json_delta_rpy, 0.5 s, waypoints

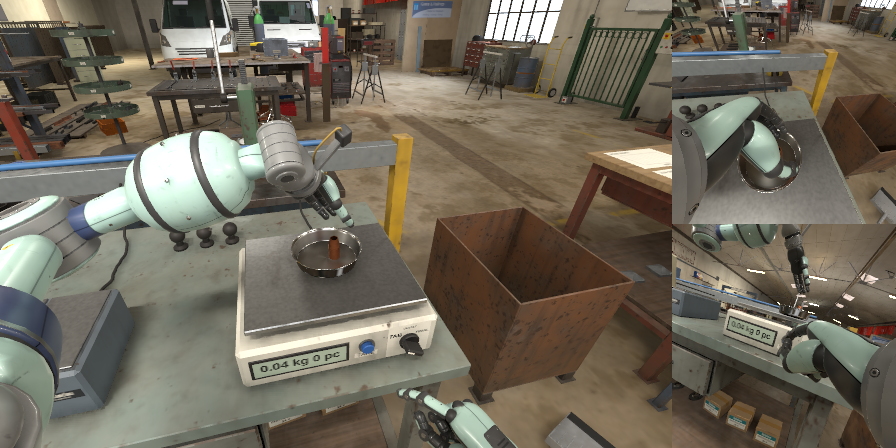R 400 68 41, 1 67 -74, 49 64 59, 0, tips 33 78 95, 29 109 121, 6 40 64, -10 38 59. L 572 317 270, 38 -39 -84, -62 -78 8, 49, tips 15 -15 124, 21 -79 125, 4 -79 125, -13 -80 122. Camera 125 48 578, 71 45 -54, 53 -85 -1

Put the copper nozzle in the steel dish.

{"right": {"position": {"x": 0.2, "y": -0.2, "z": 0.2}, "thumb": {"thumb_x": 0.0, "thumb_y": -0.1, "thumb_z": 0.0}, "index": {"index_x": 0.1, "index_y": 0.0, "index_z": 0.0}, "middle": {"middle_x": 0.0, "middle_y": 0.0, "middle_z": -0.1}, "ring": {"ring_x": 0.1, "ring_y": 0.5, "ring_z": 0.3}}, "left": {"position": {"x": 2.7, "y": -51.8, "z": 26.5}, "rotation": {"roll": 0.0, "pitch": 0.1, "yaw": -0.1}, "grip": 0.52, "thumb": {"thumb_x": 0.1, "thumb_y": 0.3, "thumb_z": 0.0}, "middle": {"middle_x": 0.0, "middle_y": -0.1, "middle_z": 0.0}}}
